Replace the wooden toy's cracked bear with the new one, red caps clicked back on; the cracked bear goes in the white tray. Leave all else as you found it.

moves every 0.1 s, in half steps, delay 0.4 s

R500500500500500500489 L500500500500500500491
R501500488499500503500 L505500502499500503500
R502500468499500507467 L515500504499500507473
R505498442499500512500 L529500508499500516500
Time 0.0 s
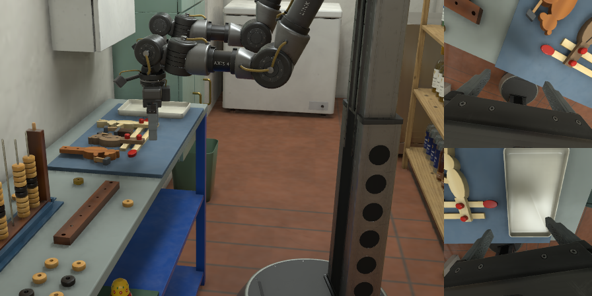C520 R452623725500600500494500600110e530576722 L456623615500600500494500600110e532574599

R506498417500498518461 L541498511498498523472
R505496402499498521500 L551496513500498527500
R506498395498498523466 L554496516499498530473
R505498393498500523500 L553496517498498528500
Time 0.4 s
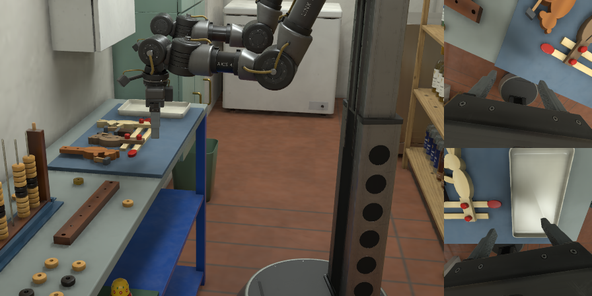C520 R452624719496600499494500600078e532577720 L458623616494600499494500600082e537576597

R505498393497500521470 L548498517497498526490
R505498395497498521500 L538498515499500521500
R503498401497498521484 L527500509501500515500
R503498419498498519500 L513500505502500508500
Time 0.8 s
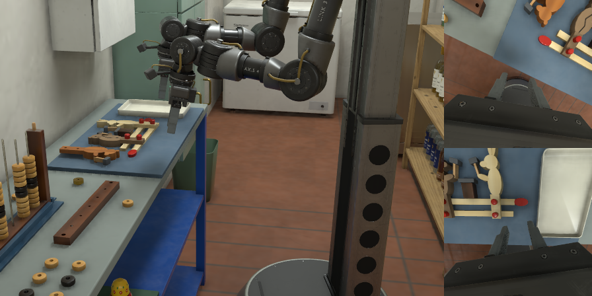C520 R454623700482598499493499600032e538579718 L468622619476597498492501600040e549579589

R501500444497498512500 L505500502
R501500470
R500498487499500503500
hold
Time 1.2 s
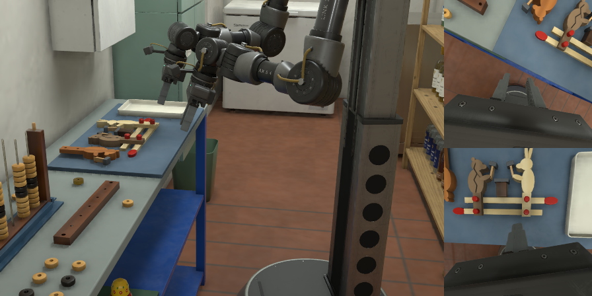C520 R455622678467594498492499600000e538579722 L476622621463593497492500600034e553578572

hold
hold
B500500502
B500500512
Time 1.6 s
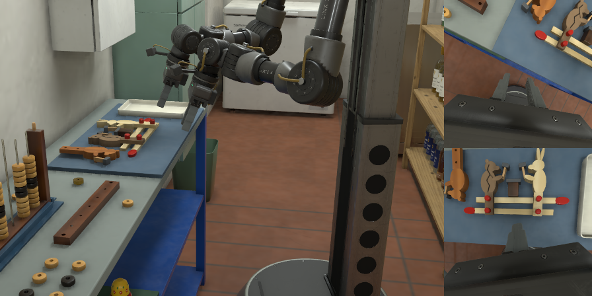C520 R455622673463593497492500600000e535578723 L476622621463593497492500600034e553578571

B500500530
L501500497 B500500546
R500500496 B500500554
B500500553
B500500543
